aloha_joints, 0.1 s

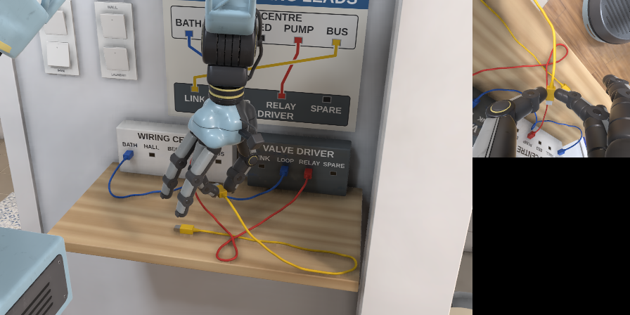R joints 43 43 32 115 -34 29 -122, 644 -151 118, 7 7 -99, -70 71 0, 11, tips 0 -19 175, 30 95 176, 0 15 177, -30 95 176. Torso joints 574. Camera -243 -392 626, 87 21 -44, 24 -97 1
[0.746, 0.742, 0.564, 2.008, -0.602, 0.502, -2.136, 0.07, 0.000, -0.019, 0.175, 0.030, 0.095, 0.176, 0.000, 0.015, 0.177, -0.030, 0.095, 0.176, 0.574]

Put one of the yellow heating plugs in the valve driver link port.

[0.676, 0.776, 0.505, 1.887, -0.545, 0.534, -1.985, 0.00, 0.000, -0.011, 0.173, 0.030, 0.095, 0.176, 0.000, 0.003, 0.172, -0.030, 0.095, 0.176, 0.574]
